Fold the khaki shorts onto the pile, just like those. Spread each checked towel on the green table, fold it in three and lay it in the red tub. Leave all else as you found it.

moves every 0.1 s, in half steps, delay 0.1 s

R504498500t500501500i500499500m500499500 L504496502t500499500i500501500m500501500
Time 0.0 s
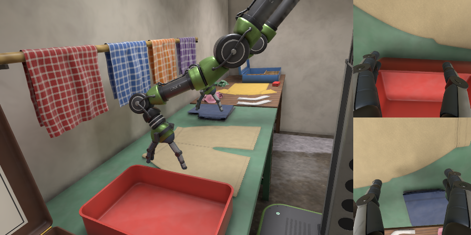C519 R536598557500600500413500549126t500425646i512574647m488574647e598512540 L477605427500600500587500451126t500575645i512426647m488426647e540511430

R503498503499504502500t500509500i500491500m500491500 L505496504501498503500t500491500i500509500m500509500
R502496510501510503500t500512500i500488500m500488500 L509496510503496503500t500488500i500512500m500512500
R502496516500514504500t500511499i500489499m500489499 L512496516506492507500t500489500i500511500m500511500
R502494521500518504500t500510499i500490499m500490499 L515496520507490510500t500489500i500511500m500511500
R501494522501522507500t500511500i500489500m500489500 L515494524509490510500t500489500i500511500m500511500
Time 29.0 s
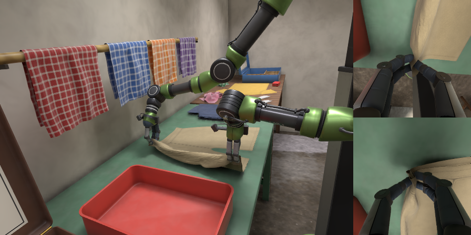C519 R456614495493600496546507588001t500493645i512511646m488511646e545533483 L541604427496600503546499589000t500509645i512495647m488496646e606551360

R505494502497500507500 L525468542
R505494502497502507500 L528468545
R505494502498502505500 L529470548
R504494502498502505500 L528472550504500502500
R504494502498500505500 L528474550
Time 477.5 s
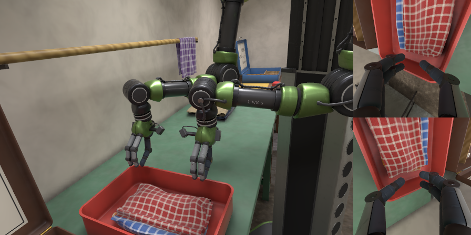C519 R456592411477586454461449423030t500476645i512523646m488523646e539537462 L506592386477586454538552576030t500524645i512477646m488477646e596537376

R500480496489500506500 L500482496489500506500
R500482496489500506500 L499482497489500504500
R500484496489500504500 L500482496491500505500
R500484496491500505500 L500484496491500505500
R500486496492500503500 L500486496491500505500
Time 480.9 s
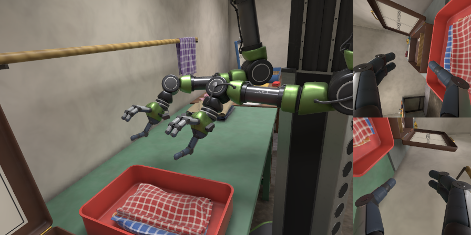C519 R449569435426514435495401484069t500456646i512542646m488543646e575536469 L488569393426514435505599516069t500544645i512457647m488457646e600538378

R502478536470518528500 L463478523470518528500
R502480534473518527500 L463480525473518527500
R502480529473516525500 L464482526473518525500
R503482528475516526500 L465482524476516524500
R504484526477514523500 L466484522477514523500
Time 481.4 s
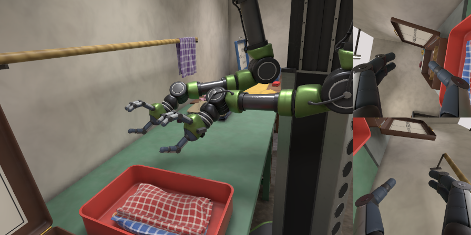C519 R449564441419488443513401503069t500456646i512542646m488543646e580534467 L480564398418487444487599497069t500544645i512457647m488457646e597537381

R505486524478514521500 L469486521478514521500
R504488521480512520500 L470488518480512520500
R505490518484510517500 L476490515484510517500
R503492512488508512500 L484494511
R504496506 L493496506495504507500
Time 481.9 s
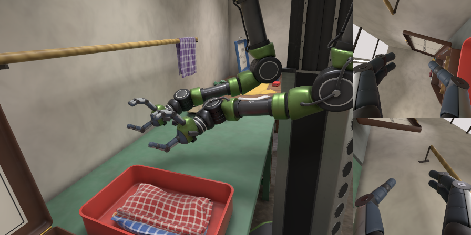C519 R449561445417471452525404514069t500456646i512542646m488543646e581534466 L474561402417470452474596486069t500544645i512457647m488457646e593536383

L499498502
hold
hold
hold
B499499498
B497495491
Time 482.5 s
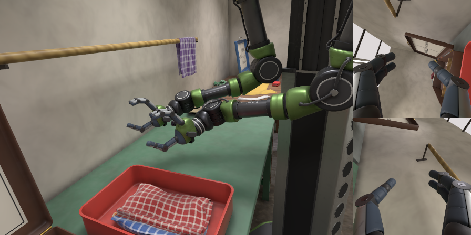C519 R449561446417469453527405515069t500456646i512542646m488543646e581534467 L474561402417469453473595485069t500544645i512457647m488457646e592536384

B494490481
B491484471
B487478462
B484473453
B481470444
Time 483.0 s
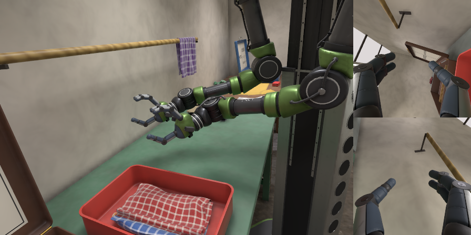C519 R452561468413469462528405512069t500456646i512542646m488543646e586534479 L472561422413469462471595488069t500544645i512457647m488457646e588536395

B478466437
B476463431
B474460426
B473458422
B471457419
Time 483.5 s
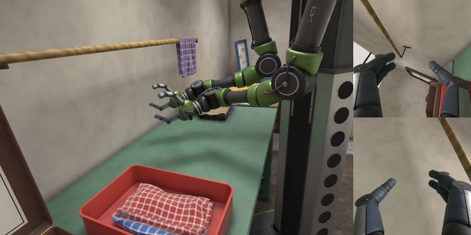C519 R468561527406469484530405505069t500456646i512542646m488543646e602534504 L476561477406469484469595496069t500544645i512457647m488457646e582536423

B471456418
B471456417
B471456418
B472458421
B474460425
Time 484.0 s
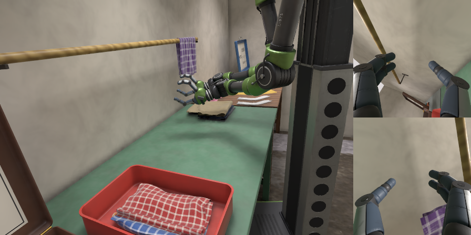C519 R507561589406469513530405496069t500456646i512542646m488543646e628534527 L500561539406469513469595505069t500544645i512457647m488457646e584536455

B476462430
B477465435
B480469442
B483473450
B487478459
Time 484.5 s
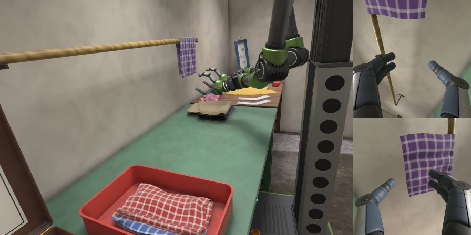C519 R551561628412469535529405489069t500456646i512542646m488543646e651534538 L532561581412469535471595512069t500544645i512457647m488457646e593536479

B490483469
B493488478
B496493488
hold
hold
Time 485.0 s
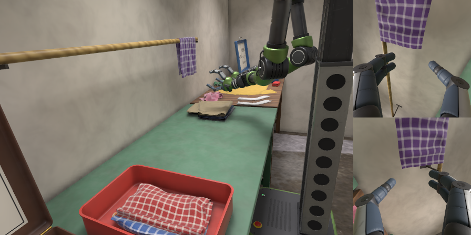C519 R569561639415469543528405486069t500456646i512542646m488543646e659534541 L546561595415469543473595514069t500544645i512457647m488457646e596536485

hold
hold
hold
hold
hold
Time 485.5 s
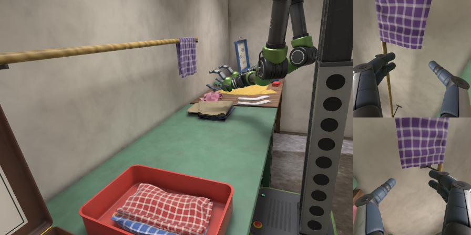C519 R568561639415469543528405486069t500456646i512542646m488543646e659534541 L545561594415469543473595514069t500544645i512457647m488457646e596536485

hold
hold
R490498502502500501500 L490498502
R481500509501500503500 L479498508501500503500
R469500517502500505500 L469498515502500505500
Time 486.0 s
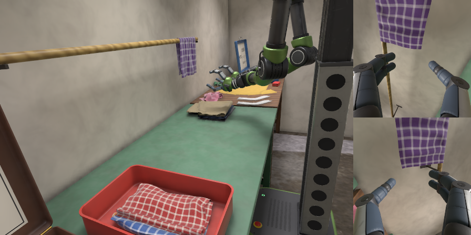C519 R567561639415469543528405486069t500456646i512542646m488543646e659534542 L545561595415469543473595514069t500544645i512457647m488457646e596536486

R460500522502500505500 L461498520504500506500
R454500525504500506500 L455498524504500506500
R448502527504500506500 L449498526504500506500
R446502528504500506500 L445498526503500508500
R443502530504500506500 L442498527503500508500
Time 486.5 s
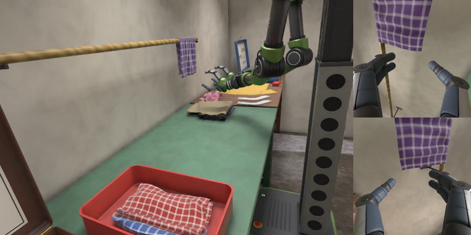C519 R559562644417465542532406484069t500456646i512542646m488543646e655536551 L536561599416465542469593517069t500544645i512457647m488457646e594534493

R442500531505500509500 L442498527503500508500
R442500531 L442498527503500508500
R442500531503500508500 L442496527504500506500
R445502530504500506500 L445498526504500506500
R448502527504498506500 L448498523504500506500
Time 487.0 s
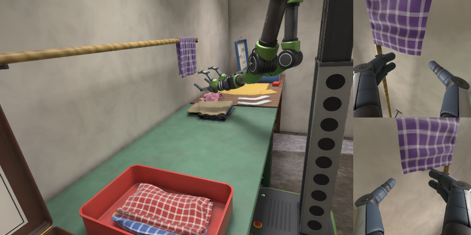C519 R547562651419459541536409482069t500456646i512542646m488543646e648538562 L525561605418459541463591519069t500544645i512457647m488457646e589531502

R454500525504500506500 L453498523504500506500
R458500521504500506500 L457496518502500505500
R464500517 L465496515502500505500
R475500511 L476498509
hold
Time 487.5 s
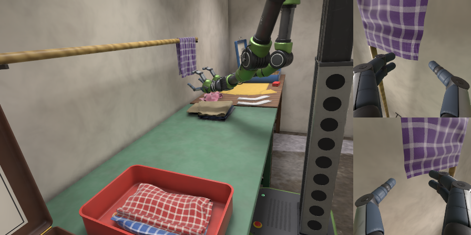C519 R538563656420455540540411480069t500456646i512542646m488543646e642538570 L516561609420455540460589520069t500544645i512457647m488457646e585526511

hold
hold
hold
R496494498 L496494498
R490492502 L490492502
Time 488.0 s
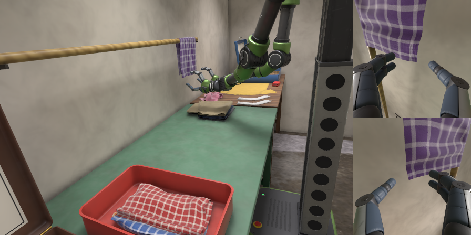C519 R537563657420455540540411480069t500456646i512542646m488543646e641538571 L515561610420454540459589520069t500544645i512457647m488457646e585526512

R484490506 L484490506
R480490506 L482488507
R477488507 L479488508
R476486509 L478486510
R474484510 L476486509
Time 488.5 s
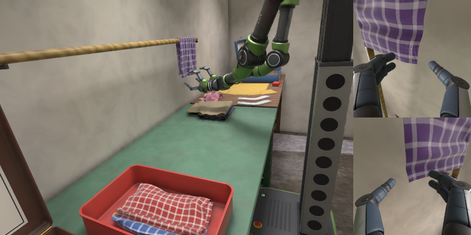C519 R534561658420455540540411480069t500456646i512542646m488543646e639537573 L511559612420454540459589520069t500544645i512457647m488457646e583524514

R474484510 L475484511
R474484510 L474484510
R474486510 L475484511
R474486510 L476486509
R476486509 L479484508
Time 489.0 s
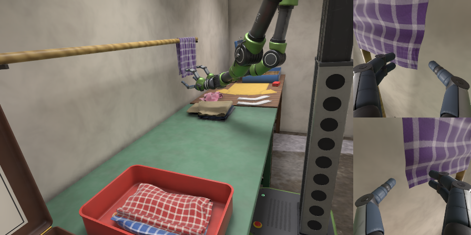C519 R529559661420455540540411480069t500456646i512542646m488543646e635537576 L506556614420454540459589520069t500544645i512457647m488457646e580522518

R480488506 L482486507
R482490505 L485488504
R488492501502498501500 L490492502
hold
hold
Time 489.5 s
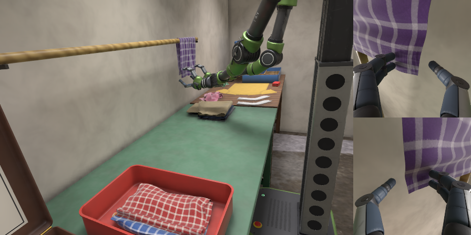C519 R525557663420455540541411480069t500456646i512542646m488543646e633536579 L503554616420454540459589520069t500544645i512457647m488457646e578520519

R501498498
hold
hold
hold
hold
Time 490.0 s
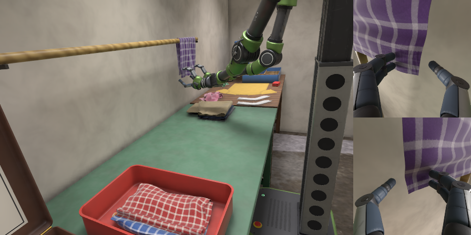C519 R524557663420454539541411480069t500456646i512542646m488543646e633536579 L503554616420455540459589520069t500544645i512457647m488457646e578520520

L502496496
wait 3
Rt500504500i500496500m500496500 Lt500496500i500504500m500504500
Rt500505500i500495500m500495500 Lt500495500i500505500m500505500
Rt500505500i500495500m500495500 Lt500495500i500505500m500505500
Rt500505500i500495500m500495500 Lt500495500i500505500m500505500
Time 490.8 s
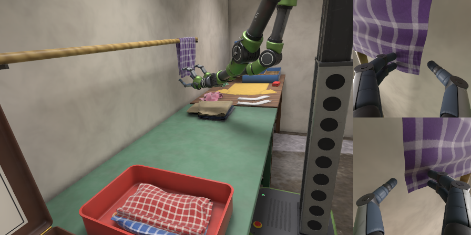C519 R524557663420454539541411480061t500460646i512538646m488539646e633536579 L503554616420455540459589520061t500540645i512461647m488461646e578520519

Rt500505500i500495500m500495500 Lt500495500i500505500m500505500
Rt500505500i500495500m500495500 Lt500495500i500505500m500505500
Rt500505500i500495500m500495500 Lt500495500i500505500m500505500
Rt500505500i500495500m500495500 Lt500495500i500505500m500505500
Rt500505500i500495500m500495500 Lt500495500i500505500m500505500
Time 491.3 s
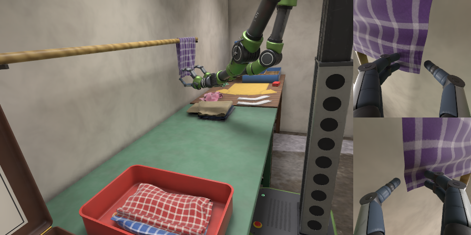C519 R524557663420454539541411480047t500468646i512532647m488532646e633536579 L503554616420455540459589520047t500533645i512468647m488468647e578520519

Rt500505500i500495500m500495500 Lt500495500i500505500m500505500
Rt500505500i500495500m500495500 Lt500495500i500505500m500505500
Rt500505500i500495500m500495500 Lt500495500i500505500m500505500
Rt500505500i500495500m500495500 Lt500495500i500505500m500505500
Rt500505500i500495500m500495500 Lt500495500i500505500m500505500
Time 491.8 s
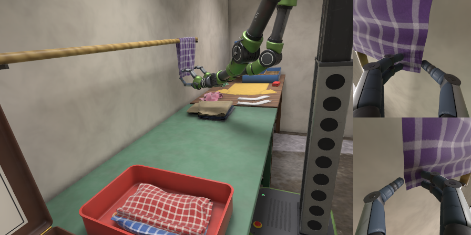C519 R524557663420454539541411480032t500475646i512524647m488524646e633536579 L503554616420455540459589520032t500525645i512476647m488476646e578520519

Rt500505500i500495500m500495500 Lt500495500i500505500m500505500
Rt500505500i500495500m500495500 Lt500495500i500505500m500505500
Rt500505500i500495500m500495500 Lt500495500i500505500m500505500
Rt500505500i500495500m500495500 Lt500495500i500505500m500505500
Rt500505500i500495500m500495500 Lt500495500i500505500m500505500
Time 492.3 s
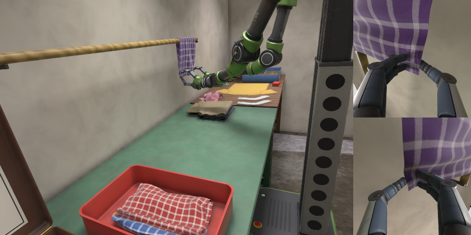C519 R524557663420454539541411480017t500483646i512517647m488517646e633536579 L503554616420455540459589520017t500517645i512483647m488483647e578520519

Rt500505500i500495500m500495500 Lt500495500i500505500m500505500
Rt500505500i500495500m500495500 Lt500495500i500505500m500505500
Rt500505500i500495500m500495500 Lt500495500i500505500m500505500
Rt500505500i500495500m500495500 Lt500495500i500505500m500505500
Rt500505500i500495500m500495500 Lt500495500i500505500m500505500
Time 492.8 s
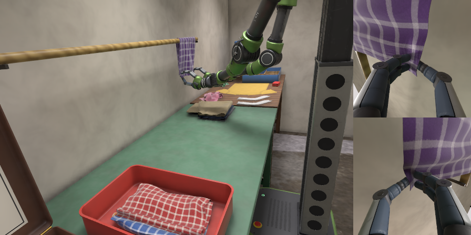C519 R524557663420454539541411480002t500490646i512510647m488510647e633536579 L503554616420455540459589520003t500510645i512490647m488490647e578520519

Rt500505500i500495500m500495500 Lt500495500i500505500m500505500
Rt500505500i500495500m500495500 Lt500495500i500506500m500505500
Rt500506500i500494500m500495500 Lt500494499i500507499m500506499
Ri500494499m500494499 Lt500498499i500508499m500507499
Rt500508496i500493497m500494497 Lt500492496i500508496m500507497
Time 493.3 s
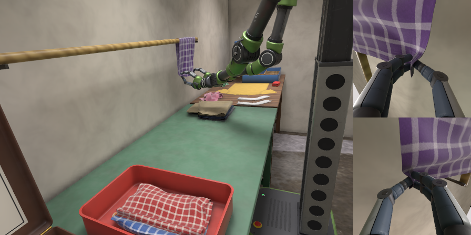C519 R524557663420454539541411480000t500494647i512506648m488506648e633536579 L503554616420455540459589520000t500508647i512493649m488493648e578520519

Rt500520488i500483491m500484492 Lt500480489i500517491m500516492
Rt500530480i500475486m500476487 Lt500469481i500525485m500524486
Rt500532477i500473484m500474485 Lt500468479i500527485m500526485
Rt500531478i500474485
hold
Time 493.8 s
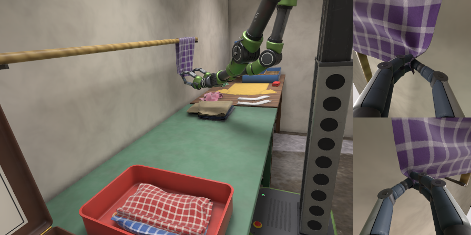C519 R524557663420454539541411480000t500497645i512504647m488504647e633536579 L503554616420455540459589520000t500505645i512494647m488496647e578520519

Lm500524486
hold
hold
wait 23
R507492494 L506494492
R513486490498500499500 L511492490499500497500
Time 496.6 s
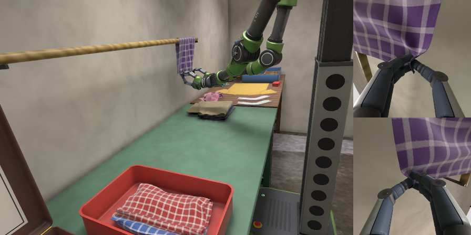C519 R525557663420454539541411480000t500497645i512504647m488504647e633536579 L503554616420455540459589520000t500505645i512494647m488496647e578520519

R519482487 L517490486
R522480486 L520488485499498497500
R524478486499500497500 L521486483
R524478486 L521486483499498497500
R524478485499500497500 L522484486
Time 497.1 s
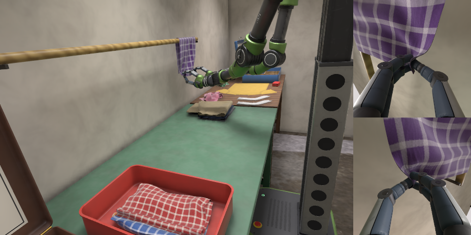C519 R529554661419456540540410481000t500497645i512504647m488504647e637537575 L506552614419456540461590519000t500505645i512494647m488496647e582525513

R525476483499500497500 L523484484499500497500
R526476481 L525482483499500497500
R528472482499500497500 L526482481499498497500
R529472480497500497500 L527478479500498496500
R530472481497500497500 L527476479500500496500
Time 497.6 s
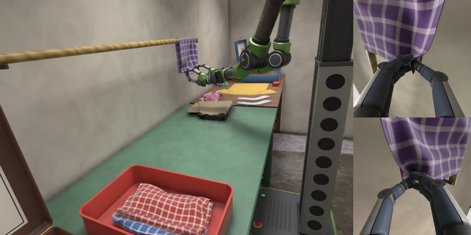C519 R533549658418458540538409482000t500497645i512504647m488504647e642538569 L511549611418459540463591518000t500505645i512494647m488496647e585529507

R531472479497500497500 L528474477498500495500
R531470479498502495500 L529472478
R532468477 L530470476498500495500
R533468475498502495500 L530466476498500495500
R533466475498500495500 L531466474498502495500
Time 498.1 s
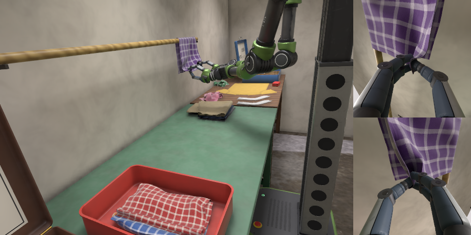C519 R540544654417462541534408483000t500497645i512504647m488504647e648538563 L516544607417462540466593517000t500505645i512494647m488496647e588532499

R530466476498500495500 L530464476498502495500
R528464477498500495500 L528462477
R527462479498500495500 L525460478498500495500
R524458480 L524458480
R524456480497500497500 L522456479497500497500
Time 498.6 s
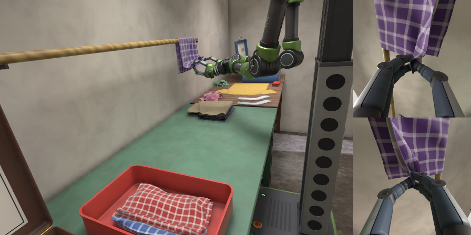C519 R545537650416466542531406485000t500497645i512504647m488504647e653537557 L522537603416466542470594516000t500505645i512494647m488496647e591534493

R522452481497500497500 L522454479497500497500
R522450481 L520450480
R521448483499500497500 L520448480498500495500
R519446482500500496500 L519446482
R518444484 L518444484500500496500
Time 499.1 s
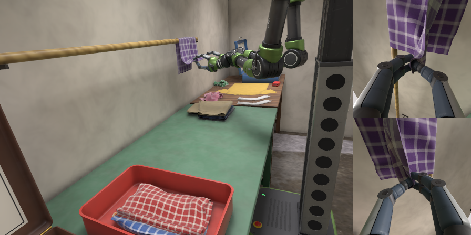C519 R549528647415469543528405486000t500497645i512504647m488504647e655537554 L525528600415469542473595514000t500505645i512494647m488496647e592535489

R518444484498500495500 L518444484499500497500
R518442484 L516442483497500497500
R516442483497500497500 L517442481497500497500
R517442481497500497500 L515442480498498495500
R515442480 L516444479
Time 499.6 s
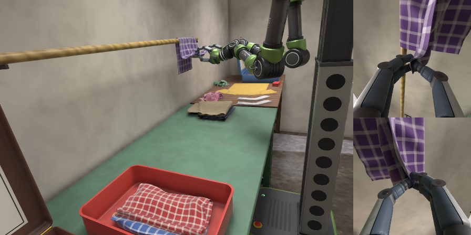C519 R552517644414472543525404488000t500497645i512504647m488504647e656537552 L529517597414472543475596512000t500505645i512494647m488496647e593536488

R516444479 L516444479
R517444477502500501500 L517446477501500503500
R514444473504500506500 L514446473504500506500
R514444469505500509500 L514444469505500509500
R512444464506500511500 L512442464506500511500
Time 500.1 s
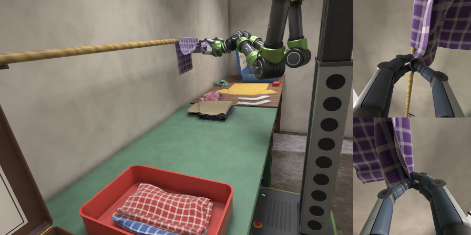C519 R555506640415471543527404487000t500497645i512504647m488504647e658536550 L531506593414471542474596513000t500505645i512494647m488496647e594536487

R511444461508500512500 L511442461507500514500
R508446458507500514500 L508446458507500514500
R506448457507500514500 L506450457507500514500
R502454455507500514500 L502456455507500514500
R501460454507500514500 L501462454507500514500
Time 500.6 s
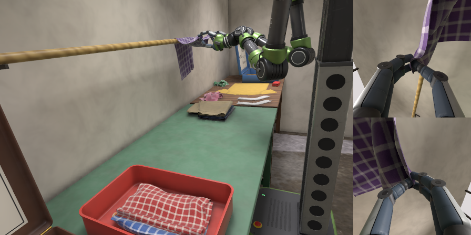C519 R556496633418462542535408483000t500497645i512504647m488504647e662535548 L533496585417462541466592517000t500505645i512494647m488496647e594537482

R497468453506500511500 L497468453506498511500
R495474452507500510500 L494476454507498510500
R491480450505500509500 L491480452
R488484449 L488484449504500506500
R485484445502498505500 L485486445502500505500
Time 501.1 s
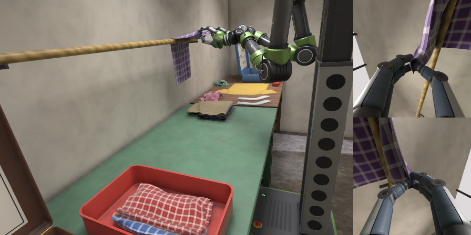C519 R555491624421455541540411480000t500497645i512504647m488503647e668534547 L531491576419456539460590520000t500505645i512494647m488496647e595538474

R482486442503498503500 L484488443502500505500
R480488441503500503500 L481488439502500505500
R478490440503500503500 L481490439502500505500
R478490440502500505500 L478492440
R478492440 L478492442503500503500
